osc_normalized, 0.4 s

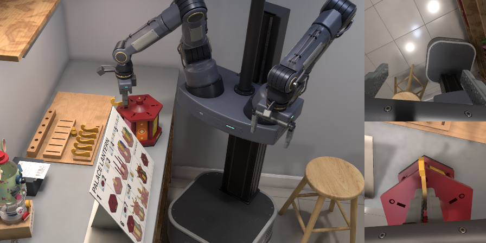R 359 -325 180, 0 0 -100, -69 -73 0, 5. L 344 285 310, 0 0 -100, 0 -100 0, 110. Base. Camera 1508 696 1292, -66 -43 -62, -58 82 5

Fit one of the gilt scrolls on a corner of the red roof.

[0.004, 0.002, -0.034, 0.000, 0.000, 0.000, 1.00, 0.000, 0.000, 0.000, 0.000, 0.000, 0.000, -1.00, 0.000, 0.000, 0.000]
